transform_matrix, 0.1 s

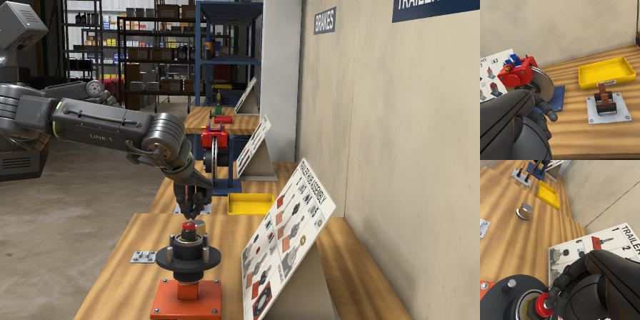R 288 -634 1031, 1 0 -100, 87 49 1, 0, tips 13 38 101, 19 45 103, 5 45 102, -8 34 54, -18 33 49. L 521 359 1042, -2 -34 -94, -100 8 -1, 37, tips 12 -5 95, 13 -73 96, 5 -36 62, -9 -34 55, -18 -33 49. Base. Camera -178 -1560 1368, 52 83 -21, 85 -53 2
right matrix: -0.489 0.872 0.011 0.288 0.872 0.489 -0.002 -0.634 -0.007 0.009 -1.000 1.031; gripper: 0.000; thumb: 0.013 0.038 0.101; index: 0.019 0.045 0.103; middle: 0.005 0.045 0.102; ring: -0.008 0.034 0.054; little: -0.018 0.033 0.049
left matrix: -0.080 -0.997 -0.022 0.521 -0.935 0.083 -0.345 0.359 0.345 -0.007 -0.938 1.042; gripper: 0.037; thumb: 0.012 -0.005 0.095; index: 0.013 -0.073 0.096; middle: 0.005 -0.036 0.062; ring: -0.009 -0.034 0.055; little: -0.018 -0.033 0.049
base: 0.000 0.000 0.000

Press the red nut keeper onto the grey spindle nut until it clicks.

right thumb: 0.012 0.029 0.105; index: 0.020 0.050 0.105; middle: 0.005 0.050 0.105; ring: -0.008 0.034 0.055; little: -0.018 0.033 0.050
left matrix: -0.080 -0.997 -0.022 0.521 -0.935 0.083 -0.345 0.359 0.346 -0.007 -0.938 1.042; little: -0.018 -0.033 0.050
